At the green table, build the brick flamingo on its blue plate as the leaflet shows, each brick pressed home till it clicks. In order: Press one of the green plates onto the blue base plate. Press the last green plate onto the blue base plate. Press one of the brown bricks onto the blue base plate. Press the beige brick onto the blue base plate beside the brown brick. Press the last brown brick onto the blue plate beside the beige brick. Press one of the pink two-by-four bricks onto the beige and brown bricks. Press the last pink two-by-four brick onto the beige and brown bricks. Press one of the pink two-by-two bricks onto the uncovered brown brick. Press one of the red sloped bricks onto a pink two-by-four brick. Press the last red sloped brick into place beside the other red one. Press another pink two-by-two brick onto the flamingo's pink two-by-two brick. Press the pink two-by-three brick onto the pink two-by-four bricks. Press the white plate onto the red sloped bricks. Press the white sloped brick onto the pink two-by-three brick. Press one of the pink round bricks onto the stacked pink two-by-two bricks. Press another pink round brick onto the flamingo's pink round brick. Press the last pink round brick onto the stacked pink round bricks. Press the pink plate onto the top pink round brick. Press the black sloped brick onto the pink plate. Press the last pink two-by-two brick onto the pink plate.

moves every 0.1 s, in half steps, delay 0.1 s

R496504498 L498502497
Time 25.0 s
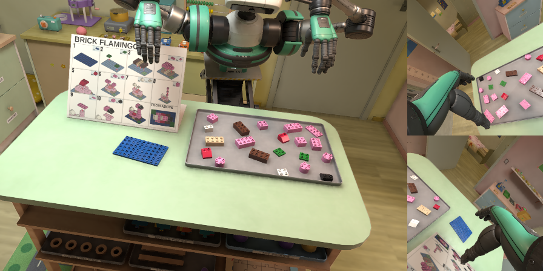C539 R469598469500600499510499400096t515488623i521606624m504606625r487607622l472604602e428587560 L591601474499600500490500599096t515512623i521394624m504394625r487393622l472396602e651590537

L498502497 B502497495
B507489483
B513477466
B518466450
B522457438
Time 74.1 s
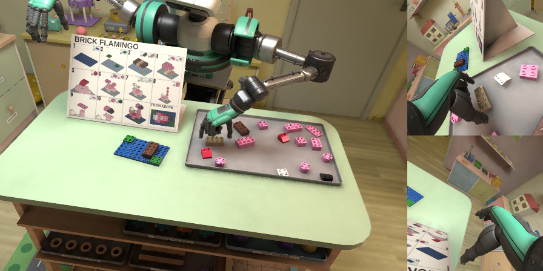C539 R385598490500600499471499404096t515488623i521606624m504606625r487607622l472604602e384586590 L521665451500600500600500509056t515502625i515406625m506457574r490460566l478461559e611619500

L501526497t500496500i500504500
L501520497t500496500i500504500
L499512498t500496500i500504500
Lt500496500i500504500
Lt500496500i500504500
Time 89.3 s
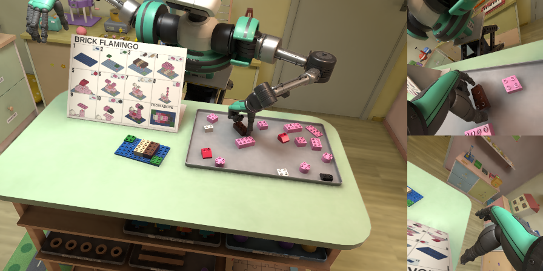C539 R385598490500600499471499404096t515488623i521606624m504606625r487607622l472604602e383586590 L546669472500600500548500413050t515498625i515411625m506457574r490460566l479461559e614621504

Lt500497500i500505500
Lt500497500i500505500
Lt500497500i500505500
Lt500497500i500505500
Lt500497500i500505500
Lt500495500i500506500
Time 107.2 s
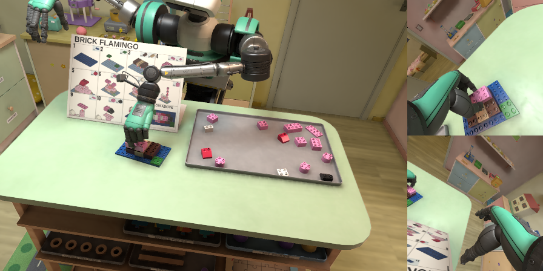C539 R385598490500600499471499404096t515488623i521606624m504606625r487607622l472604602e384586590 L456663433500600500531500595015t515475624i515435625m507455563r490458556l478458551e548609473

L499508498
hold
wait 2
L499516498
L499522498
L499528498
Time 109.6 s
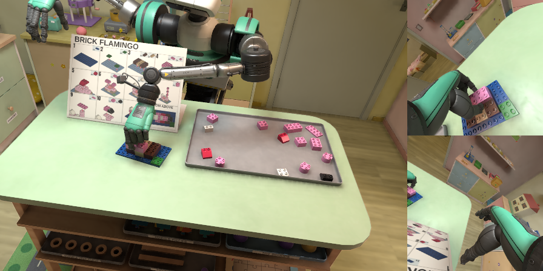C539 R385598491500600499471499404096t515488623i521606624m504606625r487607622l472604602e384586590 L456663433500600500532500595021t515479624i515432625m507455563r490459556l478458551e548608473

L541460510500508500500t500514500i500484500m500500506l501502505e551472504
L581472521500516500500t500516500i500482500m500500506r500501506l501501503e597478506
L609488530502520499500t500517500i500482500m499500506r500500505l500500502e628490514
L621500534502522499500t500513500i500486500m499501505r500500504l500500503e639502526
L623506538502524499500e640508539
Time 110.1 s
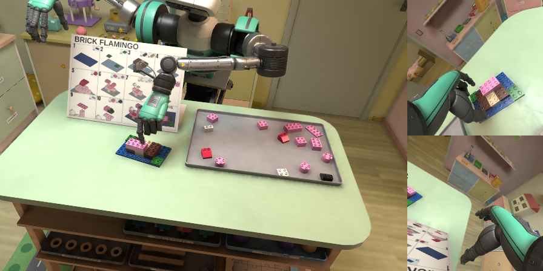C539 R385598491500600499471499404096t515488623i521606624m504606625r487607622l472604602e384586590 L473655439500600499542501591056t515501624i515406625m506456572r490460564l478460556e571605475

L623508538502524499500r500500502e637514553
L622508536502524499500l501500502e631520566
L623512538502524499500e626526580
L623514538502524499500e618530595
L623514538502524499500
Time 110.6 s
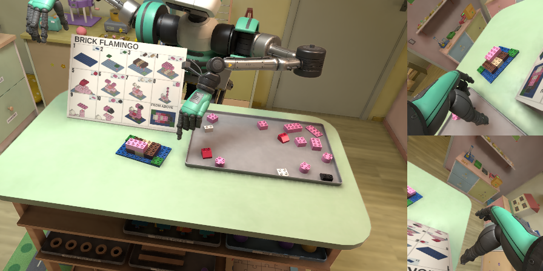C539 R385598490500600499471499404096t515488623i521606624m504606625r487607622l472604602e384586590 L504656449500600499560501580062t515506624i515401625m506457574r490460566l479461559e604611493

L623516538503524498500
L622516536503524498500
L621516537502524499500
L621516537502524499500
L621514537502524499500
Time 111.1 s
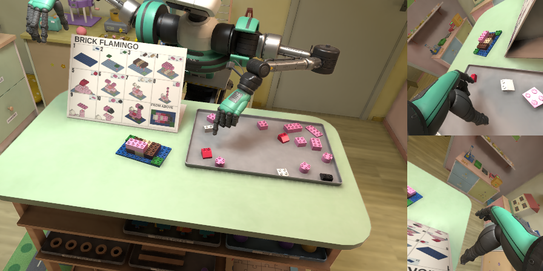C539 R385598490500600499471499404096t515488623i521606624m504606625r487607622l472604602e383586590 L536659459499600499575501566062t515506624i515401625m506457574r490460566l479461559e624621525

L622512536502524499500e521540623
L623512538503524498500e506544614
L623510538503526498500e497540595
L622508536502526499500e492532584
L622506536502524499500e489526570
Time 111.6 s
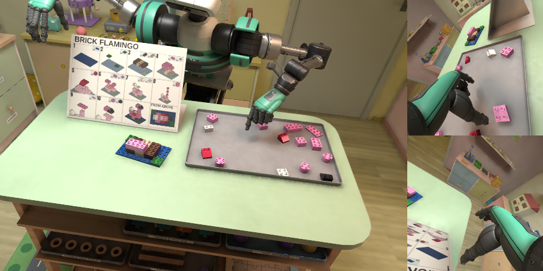C539 R385598491500600499471499404096t515488623i521606624m504606625r487607622l472604602e383586590 L567661469500600499587500549062t515506624i515401625m506457574r490460566l479461559e625631552

L622504536502524499500e488522554
L617504535502522499500e490512541
L592516528502518499500e492508529
L565522519503512498500e494508518
L534520510503508498500e497504511
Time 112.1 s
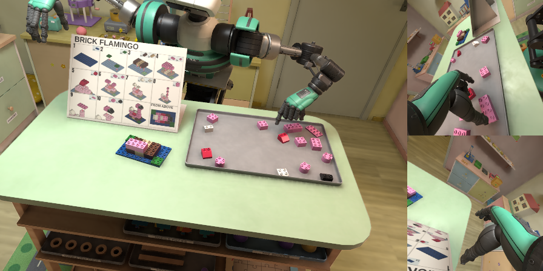C539 R385598491500600499471499404096t515488623i521606624m504606625r487607622l472604602e383586590 L594663477499600499595501533062t515506624i515401625m506457574r490460566l479461559e623635562

hold
L501504497
hold
hold
hold
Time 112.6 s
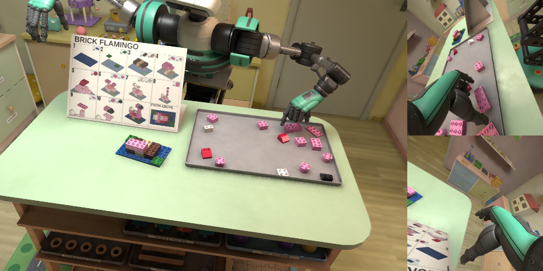C539 R385598490500600499471499404096t515488623i521606624m504606625r487607622l472604602e383586590 L597664478500600500595500530062t515506624i515401625m506457574r490460566l479461559e623634562

L500506496t500494500i500505500
L499510494500498500500
L500520496t500495500i500504500
L499526498t500495500i500504500
L499526498t500495500i500505500
L499520498t500495500
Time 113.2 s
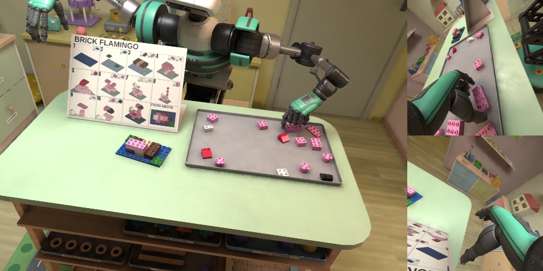C539 R385598490500600499471499404096t515488623i521606624m504606625r487607622l472604602e383586590 L597668478500600500595500531049t515497624i515409625m506457574r490460566l479461559e623634562

L501512497t500495500i500504500
Lt500495500i500505500
Lt500495500
Lt500496500i500505500
Lt500496500i500505500
Lt501483499i501517499m500500498r500500498l500500498
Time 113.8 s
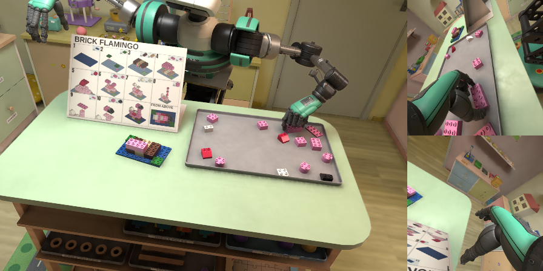C539 R385598490500600499471499404096t515488623i521606624m504606625r487607622l472604602e383586590 L597670478500600500595500531040t515491624i515416625m506457574r490460566l479461559e623634562

Lt502471495i503529495m501500497r500500497
Lt502467493i503533493m501500497r500500497l501500497
Lt502466492i503534492m500500497r500500497
Lm500500497r500500497l501499498
L499500498m500500497r500500497l500500498
L499478498i505534493m500500497r500500497l500500498
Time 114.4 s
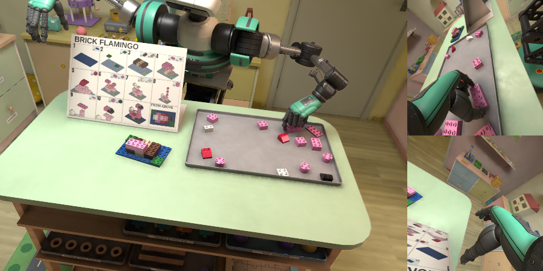C539 R385598490500600499471499404096t515488623i521606624m504606625r487607622l472604602e383586590 L597669478500600500595500531037t515489624i513417625m506456569r490460561l479460555e623634562

L492456498500502500500
L455454487500506500500t502466493m500500497r500499497l500499498e506496475
L413464476500512500500e511494456
L386482466500514500500e512484434
L375496463501516502500m500499498r500499499l500499499e511478426
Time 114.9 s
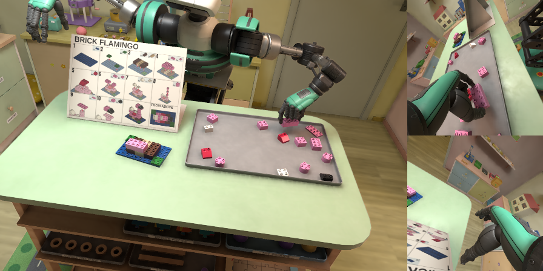C539 R385598491500600499471499404096t515488623i521606624m504606625r487607622l472604602e383586590 L585660475500600500597500526037t515489624i514417625m506456565r490459557l479459552e625632553

L371502464501516502500e508472416
L368500463498518501500e502466403
L369498465498518501500r499499499l500500499e492462395
L369498465499516503500
L370496462499516503500
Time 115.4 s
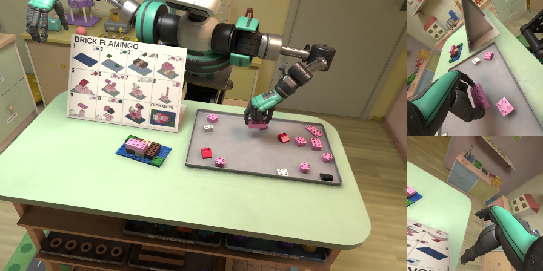C539 R385598490500600499471499404096t515488623i521606624m504606625r487607622l472604602e384587590 L552659466501600500599499511038t515489624i514417625m506455563r490458556l478458551e624623527

L370496462501516502500
L370494462499518503500e443454383
L369494465499518503500e428454389
L371492464498516501500e416456396
L370494462498516501500e407468404
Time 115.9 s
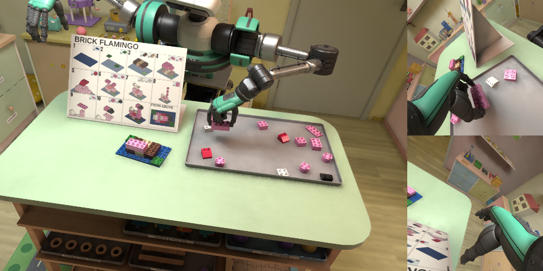C539 R385598490500600499471499404096t515488623i521606624m504606625r487607622l472604602e384586590 L519656457501600501600499495038t515489624i514417625m506455563r490458556l478458551e608611496

L368496460499516503500e399474414
L368498463499516503500e388476423
L370500462498516501500e380484433
L368500460498516501500e375492445
L371500461499516503500e371496457
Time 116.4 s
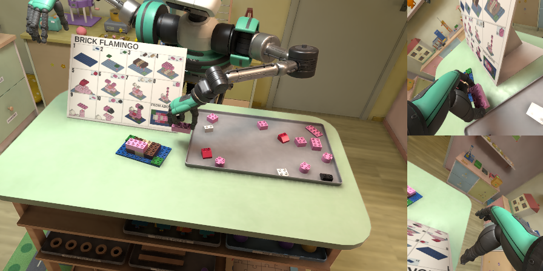C539 R385598490500600499471499404096t515488623i521606624m504606625r487607622l472604602e384586590 L485655448501600500598499481038t515489624i514417625m506455563r490458556l478458551e577607477

L376504465499516503500
L397510469499514503500
L424518476498510501500
L462514483
L488508491
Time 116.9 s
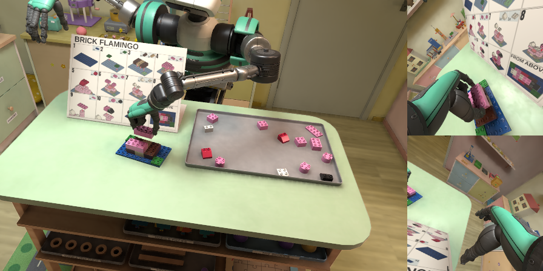C539 R385598490500600499471499404096t515488623i521606624m504606625r487607622l472604602e383586590 L459656441501600500595500469038t515489624i514417625m506455563r490458556l478458551e552610472

hold
L501504497t501466493r500499500
hold
hold
L502504499
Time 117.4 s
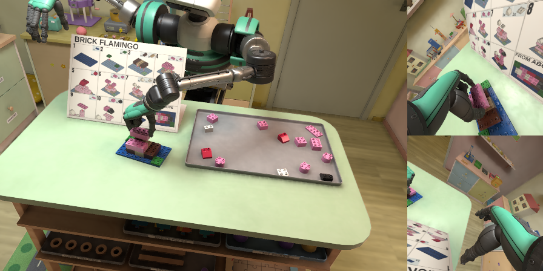C539 R385598490500600499471499404096t515488623i521606624m504606625r487607622l472604602e383586590 L459656441500600500595500469038t514489624i514417625m506455563r490457556l478458551e552610472

L504508502
L503520501
L500532500
L498530497
L498520492
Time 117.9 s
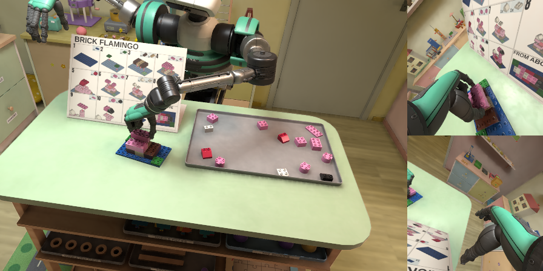C539 R385598490500600499471499404096t515488623i521606624m504606625r487607622l472604602e383586590 L459660441500600500595500469038t513489624i514417625m506455563r490457556l478458551e553612472

L498512492
L498512497
L499512498e503494501
L499512498e503492501
hold
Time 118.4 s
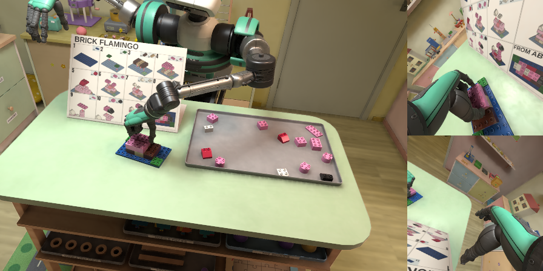C539 R385598491500600499471499404096t515488623i521606624m504606625r487607622l472604602e383586590 L459663441500600499595500469038t513489624i514417625m506455563r490457556l478458551e552612472

hold
hold
L501514497
L501520497t504466493
L501526497
L501530497
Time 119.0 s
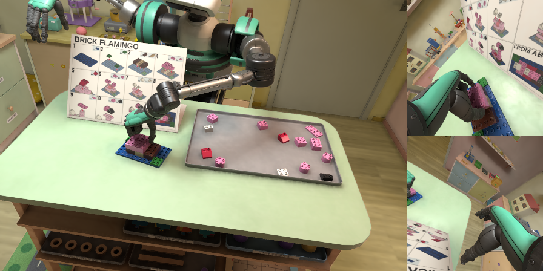C539 R385598491500600499471499404096t515488623i521606624m504606625r487607622l472604602e383586590 L459663441500600499595500470038t513489624i514417625m506455563r490457556l478458551e552613472

L501534497
L501536497
L501542497
L501546497
L502546496
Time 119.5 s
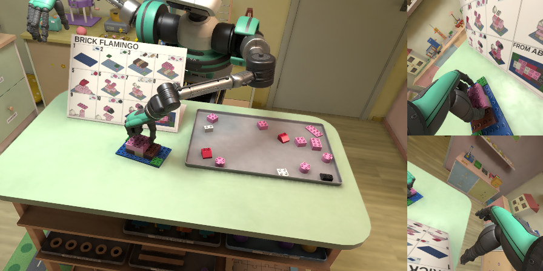C539 R385598491500600499471499404096t515488623i521606624m504606625r487607622l472604602e383586590 L459664441499600499595500470038t513489624i514417625m506455563r490457556l478458551e552614472

hold
hold
hold
L502522496t502482498i502517498
L502502496t499500500i500501500
L501498497t500501500i500500501
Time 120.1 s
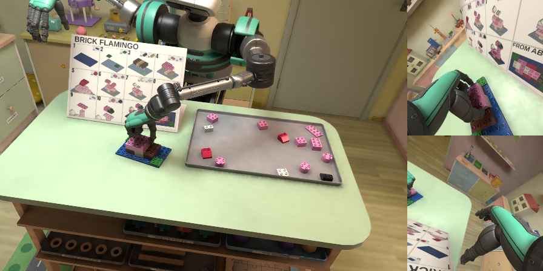C539 R385599491500600499471499404096t515488623i521606624m504606625r487607622l472604602e383587590 L459664441500600499595500469039t513490624i514416625m506455563r490457556l478458551e552614472

Lt500502500i500499500
Lt500502500i500499500
L502500499t500502500i500498500
L501490497t501508500i501493500m500501504r500502503l500501503
L500480496i501493500m500502507r500503504e501480502
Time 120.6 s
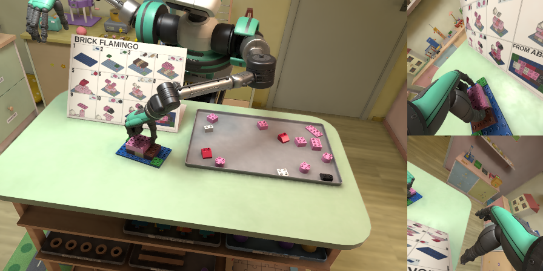C539 R385598491500600499471499404096t515488623i521606624m504606625r487607622l472604602e384586590 L460663441500600500595500469046t513495624i514411625m506456564r490458557l478459551e553613472

L498474497t501505500i501496500m500501507r500502506l501502506e499476503
L499478498t501501500m500500506
L499486498m500499504l500500503
Lm500499503r500500502l500500502
Lr500500502
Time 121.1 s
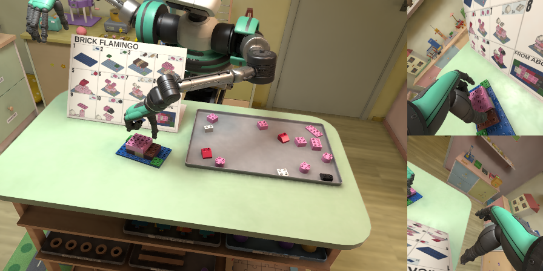C539 R385598491500600499471499404096t515488623i521606624m504606625r487607622l472604602e384586590 L459657441500600500595500469053t515499624i515407625m506456573r490460563l478460558e552610472

Lr500500502
Lr500500502l501500501
hold
L510498501500502500500t500494500i500505500
L530490503500504500500
L561488508500510500500t500494500i500505500
L593494519500516500500t500495500i500505500e588494510
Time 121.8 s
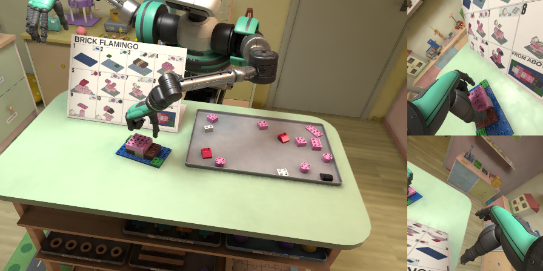C539 R385598490500600499471499404096t515488623i521606624m504606625r487607622l472604602e383586590 L463656441500600499595500467045t515494624i515412625m506456574r490460566l479461559e558610472

L613504532502520499500t501491500i501509500r500500499e607496519
L619512542503520501500t500498500i500502500r501500500e612504526
L618520555502522499500i500499500r500500501e610510534
L612524565502522499500i500498500r500500501e605514542
L605524577502524499500e597512549
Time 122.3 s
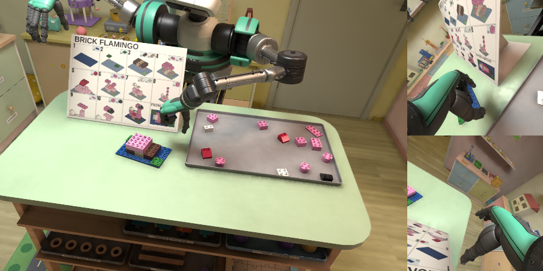C539 R385598490500600499471499404096t515488623i521606624m504606625r487607622l472604602e384586590 L492657452500600499587500451038t515489624i515416625m506456574r490460566l479461559e586611480

L597524586502524499500e592510556
L587518594502522499500
L580512601503522498500
L565514592503520498500
L545522571502514499500
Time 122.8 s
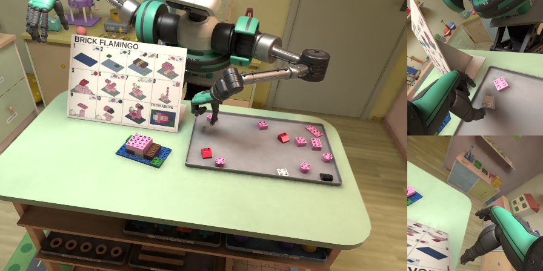C539 R385598491500600499471499404096t515488623i521606624m504606625r487607622l472604602e383586590 L515661476500600499576500435039t515490624i515416625m506456574r490460566l479461559e606615495

L525524546502508499500
L511516522
hold
hold
hold
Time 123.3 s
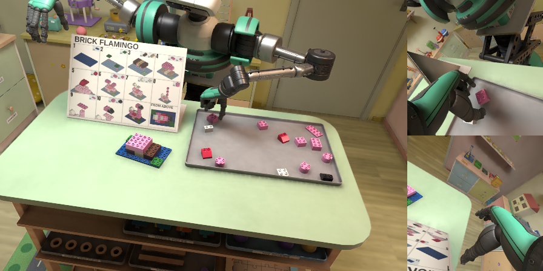C539 R385598490500600499471499404096t515488623i521606624m504606625r487607622l472604602e383586590 L519664484500600500573500431039t515490624i515416625m506456574r490460566l479461559e610617498

hold
L508486498500496500500
L522474494500486500500
L550478491500468500500
L577492488500450500500
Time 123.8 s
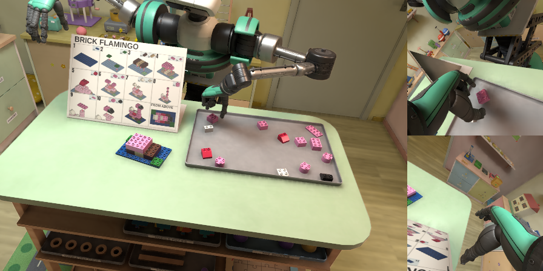C539 R385598490500600499471499404096t515488623i521606624m504606625r487607622l472604602e383586590 L522661484500600500577500436039t515490624i515416625m506456574r490460566l479461559e614617504

L594502485500440500500
L600506484502436499500e552528632
L600510484501436497500e539532633
L600510484501436497500e523532631
L598506485499436498500e508530621
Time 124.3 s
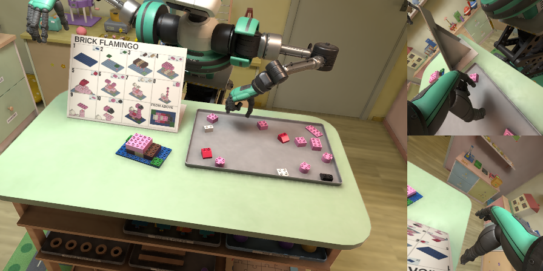C539 R385598490500600499471499404096t515488623i521606624m504606625r487607622l472604602e384586590 L547661481500600500599500486039t515490624i515416625m506456574r490460566l479461559e626624537

L595508487500440500500
L575516489500452500500
L552524490501466497500
L526518493501482497500
hold
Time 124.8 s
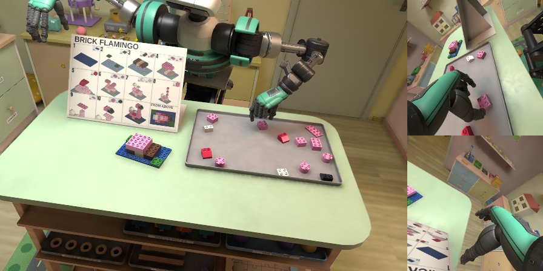C539 R385598491500600499471499404096t515488623i521606624m504606625r487607622l472604602e384586590 L567664478500600500596500528039t515490624i515416625m506456574r490460566l479461559e625627556

L501504497
hold
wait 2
L498506501t500494500i499505500
L498510504
L499518503i500505500
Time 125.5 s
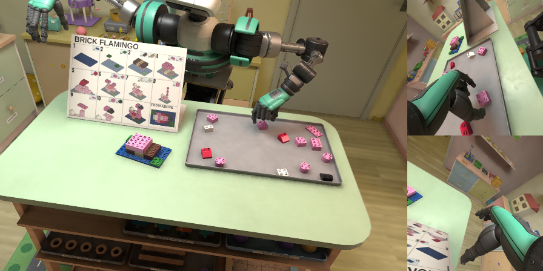C539 R385598490500600499471499404096t515488623i521606624m504606625r487607622l472604602e383586590 L567665478500600500596500529035t515487624i515419625m506456574r490460566l479461559e625627557

L500524500t500496500i500505500
L500524500i500505500
L499518498t500497500i500505500
L499512498t500496500i500505500
Li500505500
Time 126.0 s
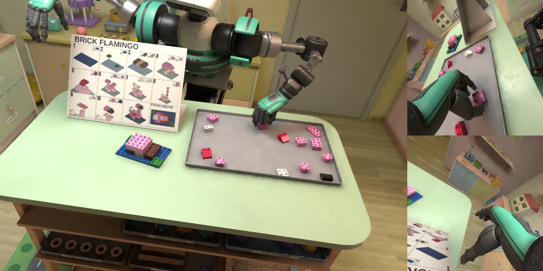C539 R385598490500600499471499404096t515488623i521606624m504606625r487607622l472604602e383586590 L567669479500600500596500529025t515481624i515427625m506456574r490460566l479461559e625627557

Lt500496500i500505500
Lt500496500i500505500
Lt500496500i500505500
Lt500496500i500506500
Lt501490498i502511497m500500499r500500499l500500499
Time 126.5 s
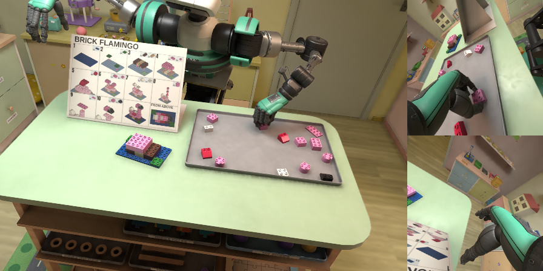C539 R385598490500600499471499404096t515488623i521606624m504606625r487607622l472604602e383586590 L567669479500600500596500529017t515477624i515433626m506456574r490460566l479461559e625627558

Lt502478494i504522492m500500497r500500497l500500497
Lt503468488i505530486
Lm500500497r500500497l501500497
L501500497t504467488i504530487m500500497r500500497
L501480497i502531486m500500497r500500497l501499498
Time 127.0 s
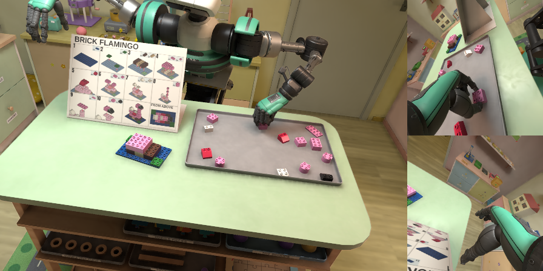C539 R385598490500600499471499404096t515488623i521606624m504606625r487607622l472604602e383586590 L567669479500600500596500529015t513475624i517435625m507456570r490460562l479461555e625627558

L492458495t506468488m500500497r500500497l500500498
L461454482500496500500
L424464464500492500500i506530487m500500497r500499497l500500498e509490429
L397482450500488500500e507488400
L387494445500486500500m500500497
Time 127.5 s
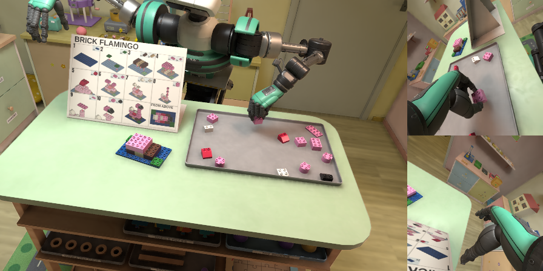C539 R385598491500600499471499404096t515488623i521606624m504606625r487607622l472604602e384586590 L554660473500600500594500534015t515475624i515435625m507456565r490459558l479460552e626625544

L384496444498482501500m500499498r499499498l500499499
L382500445498478501500
L381494443498474501500
L381492443498472501500m500500499r500498499l500499499
L381490443499470503500
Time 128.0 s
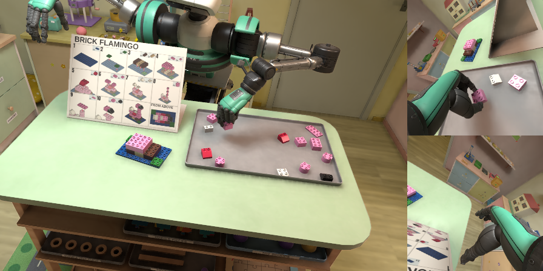C539 R385598490500600499471499404096t515488623i521606624m504606625r487607622l472604602e383586590 L525657459501600501586499551015t515475624i515435625m507455563r490458556l478459551e618617511

L383490442497468502500
L383490442497464502500
L381492443498460501500
L381494443498458501500
L383498442498456501500e376474426
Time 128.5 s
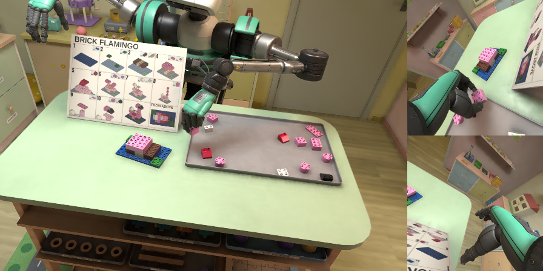C539 R385598490500600499471499404096t515488623i521606624m504606625r487607622l472604602e383586590 L494654445500600501566499576015t515475624i515435625m507455562r490457556l478458551e593612484

L385500441498454501500e368472440
L390504445497454499500e367478454
L409508454497460499500e385484472
L436518468498470501500
L467514480498482501500
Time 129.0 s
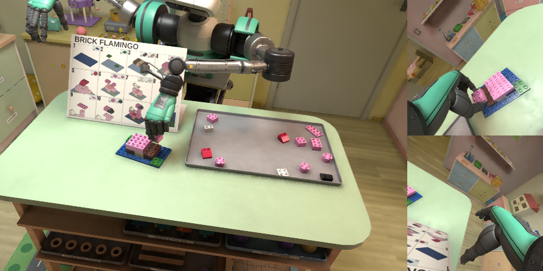C539 R385598490500600499471499404096t515488623i521606624m504606625r487607622l472604602e384586590 L470655433500600501536499593015t515475624i515435625m507455562r490457556l478458551e562608473

hold
hold
hold
hold
L507504496500502500500
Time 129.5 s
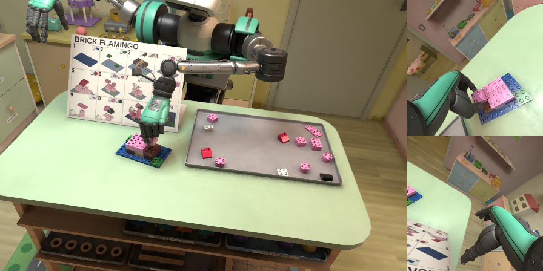C539 R385598490500600499471499404096t515488623i521606624m504606625r487607622l472604602e384586590 L468656432500600500533500595015t515475624i515435625m507455562r490457556l478458551e560608473

L511506495
L510514497500502500500
L503522498
L499526498
L499524498
